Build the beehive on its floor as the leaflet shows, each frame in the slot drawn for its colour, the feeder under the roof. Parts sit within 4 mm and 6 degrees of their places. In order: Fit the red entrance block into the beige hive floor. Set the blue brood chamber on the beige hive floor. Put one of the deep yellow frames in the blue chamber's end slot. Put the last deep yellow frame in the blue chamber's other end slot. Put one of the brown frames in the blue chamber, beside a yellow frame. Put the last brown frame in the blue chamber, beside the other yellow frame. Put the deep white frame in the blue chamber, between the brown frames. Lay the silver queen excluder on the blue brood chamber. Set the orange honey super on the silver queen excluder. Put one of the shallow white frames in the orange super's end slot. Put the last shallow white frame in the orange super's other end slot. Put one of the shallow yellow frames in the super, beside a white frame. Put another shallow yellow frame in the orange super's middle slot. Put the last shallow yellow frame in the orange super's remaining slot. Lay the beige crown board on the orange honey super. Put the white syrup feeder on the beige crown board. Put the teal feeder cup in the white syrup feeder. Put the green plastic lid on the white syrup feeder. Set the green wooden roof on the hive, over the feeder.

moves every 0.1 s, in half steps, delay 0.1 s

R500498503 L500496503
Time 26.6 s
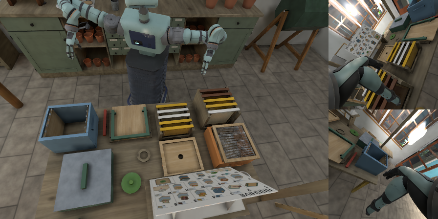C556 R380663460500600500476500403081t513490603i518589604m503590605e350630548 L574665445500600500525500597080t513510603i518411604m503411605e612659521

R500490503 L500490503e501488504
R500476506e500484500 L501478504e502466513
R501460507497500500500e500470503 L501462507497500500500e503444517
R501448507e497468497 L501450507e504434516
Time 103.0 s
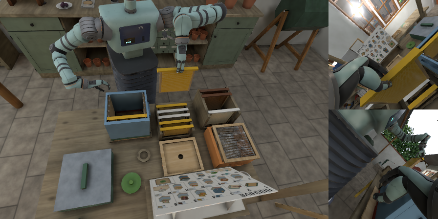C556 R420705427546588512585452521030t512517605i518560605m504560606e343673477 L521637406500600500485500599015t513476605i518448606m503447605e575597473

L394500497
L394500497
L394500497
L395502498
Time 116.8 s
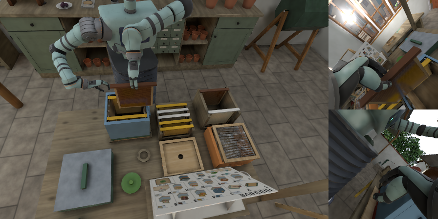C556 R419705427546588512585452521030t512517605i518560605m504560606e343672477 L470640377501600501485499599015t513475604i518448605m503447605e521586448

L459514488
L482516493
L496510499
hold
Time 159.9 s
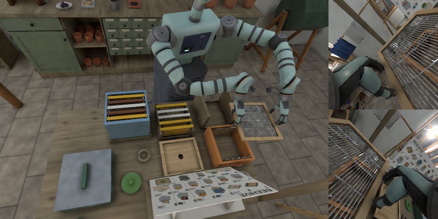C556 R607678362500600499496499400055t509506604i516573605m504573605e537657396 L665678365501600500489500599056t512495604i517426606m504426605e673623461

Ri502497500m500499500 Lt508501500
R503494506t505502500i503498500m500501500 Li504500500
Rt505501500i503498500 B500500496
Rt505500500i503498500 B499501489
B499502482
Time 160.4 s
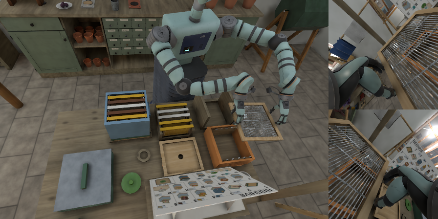C556 R606678362500600500495500400053t508507604i515574605m504572605e536657397 L664678364501600500490500599056t513495604i518427606m504426605e672623459

Rt505500501i503499501 B498502475
Rm500501501 B498502468
Rt505499501 Li503500499 B498503461
B497504454
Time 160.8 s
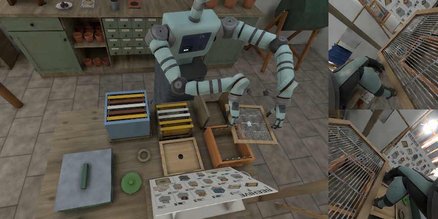C556 R597678359500600500488500401054t508507604i515574605m504573605e530657399 L655678357500600500497500600056t513495604i518427606m504426605e670623452

B496504448
Rt505501501i503498500 Lt507500501i503499500 B496504442
Rt505503501i503497500m500499500 B496505437
Rt505505500i503496500 B496506433
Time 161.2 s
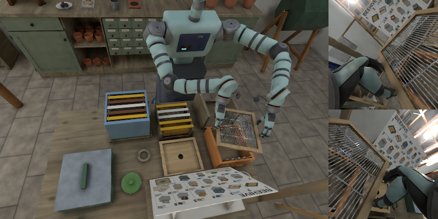C556 R573678355500600500470499405054t507507604i515574605m504573606e512657407 L629678342501600500515500599056t513495605i518427605m504426605e661623430

Rt505507500i502494500m500497499 B496506429
Rt505507500 Lt504502500i501501501 B495506425
Rt505504500i503495500m500499500 Lt501496500i500505501m500502500 B495506422
Rt505501500i503496500m500501500 Lt501489499i500509500m500504499 B495506420
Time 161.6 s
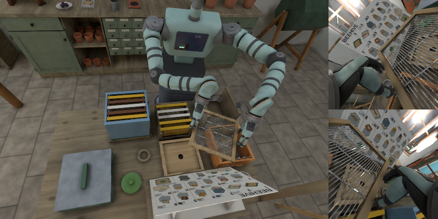C556 R548678354499600500452500412050t508510604i515573605m504571605e500657416 L600678331501600500534500594056t513495605i518426605m504426605e650623414

Rt505499500i503498500 Lt502484499i500511499m500506499 B495506418
Rt505498500 Lt502486499 B495507418
Rm500501500 Lt502494499i502504500m500501500 B495507418
Rt505498500i502500500 Lt502501500i502499500m500498501 B495506419
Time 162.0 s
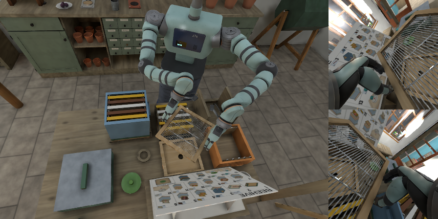C556 R511678363500600500430500429051t508509604i515572605m504572605e481657438 L555678327501600500559500581038t511483604i515433605m504432604e623623390

Lt502505500i502498500 B495506420
Rm500501500 Lt502507501i502497501m500497501 B495507422
Lt502507500i502497500 B495506425
Rt505498501 Lt502507500 B495505427
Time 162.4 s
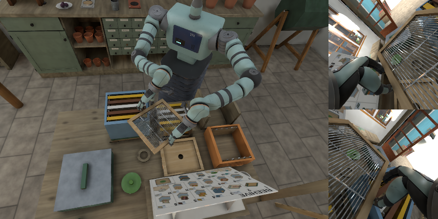C556 R483678379500600500415500448052t508508604i515572605m504573605e471657459 L516678333500600500577500564043t511486604i515431605m504429605e598623378

L496494510t502506500i503498500 B496505432
B496506436
Ri502501500 Lt503504501m500499500 B496505442
Li502499500 B496504447
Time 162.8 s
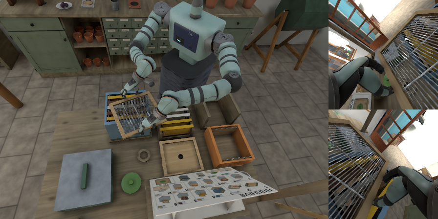C556 R462678398500600500406500467052t508508604i515572605m504573605e468657477 L485678346500600500588500547049t510490604i515429605m504428605e575623373

Lt503504500i502499500 B497504453
B498503460
B498502466
B498502473
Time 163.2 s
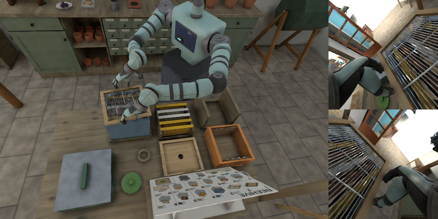C556 R451678412499600500402500480052t508508604i515572605m504573605e467657489 L467678357500600500594500535050t510491604i515429605m504427605e560623372

B499502481
B499501488
hold
Li503498500
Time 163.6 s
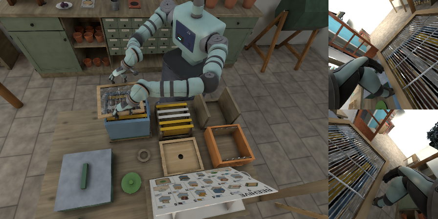C556 R447678418500600500401500485052t508508604i515572605m504573605e467657493 L460678362500600500596500530051t510492604i515429605m504427605e556623372

hold
hold
R518488496500502500500e503486489 L511488494500504500500
R537482485499504499500e507472479 L522482486500508500500
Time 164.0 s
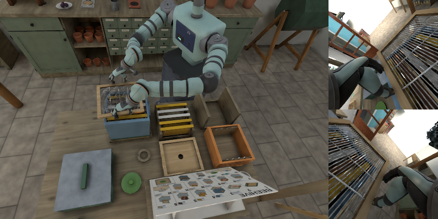C556 R448678417500600500401500486052t509508604i515572605m504573605e468656492 L461677361500600500596500529052t510492604i516428605m504427605e557623372

R551492477499506499500e510466473 L534492480501510501500
R555506475500508500500e514468472 L535508478501510501500
R539518483500506500500e510478479 L524520487500508500500
R521522493e506490489 L508522497
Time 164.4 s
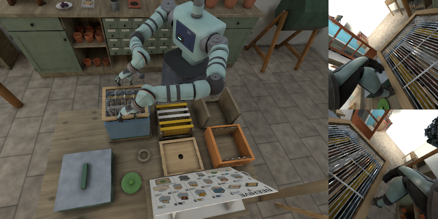C556 R458679412499600500400499491053t510507605i516572605m504573605e470651488 L468679356500600500597500523052t511492604i516427605m504427605e563625370

R508514500499502499500 L501514504
R503500503
hold
hold
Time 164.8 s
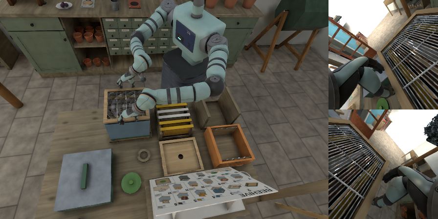C556 R459682412500600500400500492053t510507605i516572605m504573605e470651487 L468682355500600500597500523052t511492604i516427605m504427605e563626370

R503504500499498499500 L499504510500502500500
R503514500500498497500 L496512510500502497500
R500516500500498497500 L494514511
R500512500 L496510513
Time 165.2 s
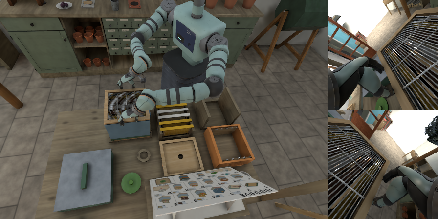C556 R459685412501600500400501491053t510507605i515572605m504573605e470652488 L467685355502600500597498523052t510492604i516427605m504427605e561627370

R501504501 L497504511
hold
L502496510
hold
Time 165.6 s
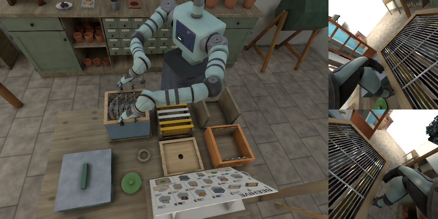C556 R458686412501600500400501491053t509507604i515572605m504573605e470652488 L467685356502600500597498523052t510492604i516427605m504427605e561628371

R504496504 L499496507i501500500
R502496518t503498500i502501500m500501500 L501496493t503502501i501499500m500499500
R499496530t503497500i502502500m500502500 L504496479500502500500t503504500i501498500m500498500
R497496525t501496500i501503500 L504494482i501497500m500497500
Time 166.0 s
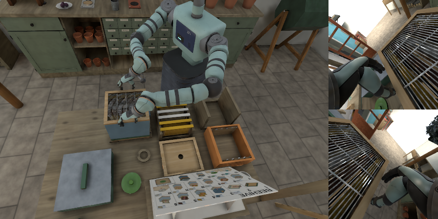C556 R458686415501600500400501491055t512506605i517573605m504574605e468654491 L468686353502600500598498522055t512494605i517426605m504426605e561628371

R499492513m500502500 L503490494t500503500i501498500
R501480504e491480497 L503478503
R500470506e483464500 L504462507
R492466523500498500500e468458516 L512446522
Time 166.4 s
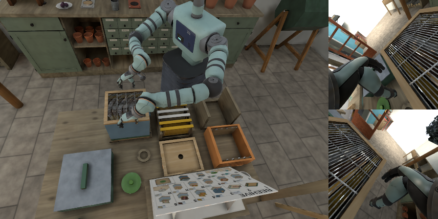C556 R458683416501600500400501491060t512503605i517575605m504575605e467653491 L468683352502600500598498522060t512497604i517425605m504424605e561628370

R486464543499494499500e458466534 L522434541
R477462564499492499500 L529424553
R470460580500492500500 L535416562
R466462587503492500500 L538416565
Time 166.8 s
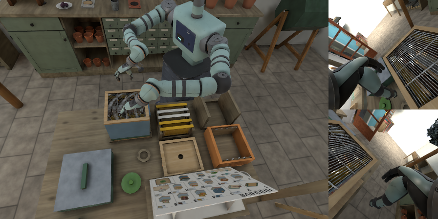C556 R453675428501600499401501485060t512503605i517575605m504576605e455645503 L474666362501600499598499522060t512497605i518425605m504424605e570617369

R463462590503490500500e454476584 L538416565
R461462591501490499500e457470592 L538416565503500500500
R463464592501490499500 L539416566
R463464592501490499500 L539418566
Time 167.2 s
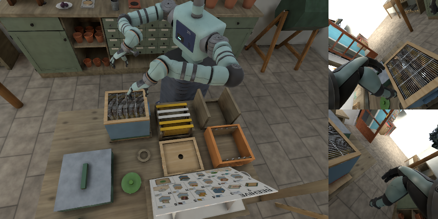C556 R444668447501600499403501478060t512503605i517575605m504576605e446640523 L482648376501600500598500522060t512497605i518425605m504424605e578607370

R460462592500490500500 L539416566
R461466591501490501500e493500593 L539416566
R463468592503492500500e498502591 L539416566500502500500
R463468590503492500500e504502590 L539418566
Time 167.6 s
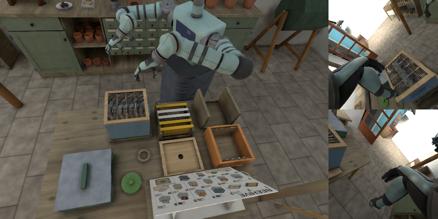C556 R436660467501600499404501471060t512503605i517575605m504576605e443639545 L490631390500600499598500521060t512497605i518425605m504424605e583599373

R464470585501490501500e511502586 L539420566
R468474578501492501500e515502576 L538418565501500499500
R475482565500494500500 L538422565
R481490548500494500500 L535434556
